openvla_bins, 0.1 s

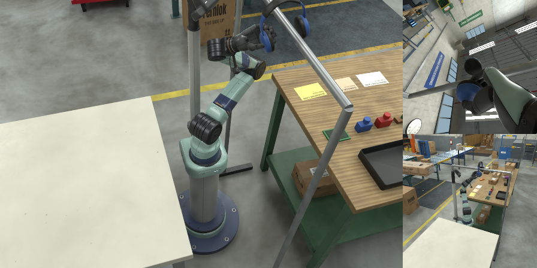R 229 -315 1230, 33 28 -90, 84 -52 15, 28, tips 14 21 124, 22 63 125, 4 65 125, -13 67 122, -28 62 109. Camera 2244, 0 -64 -77

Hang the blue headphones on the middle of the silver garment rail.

127 129 134 126 119 135 35 128 128 128 128 128 128 128 128 128 128 128 128 128 128 128
